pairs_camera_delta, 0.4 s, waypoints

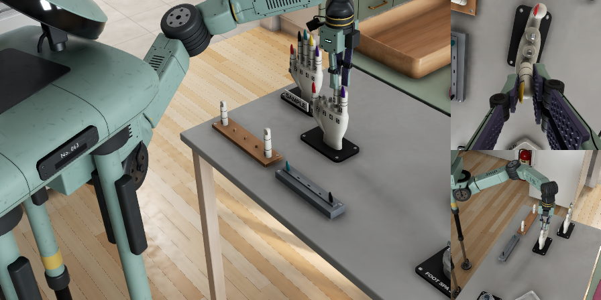R 269 -169 1610, 7 81 59, 67 -48 57, 16. Base. Camera 1034, -7 -81 -59

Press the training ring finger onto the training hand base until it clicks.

position x=+1 y=+9 z=+6 rotation rx=+0.0 ry=+0.1 rz=+0.0 grip=-8 | base forward=+0 left=+0 turn_left=+0.0
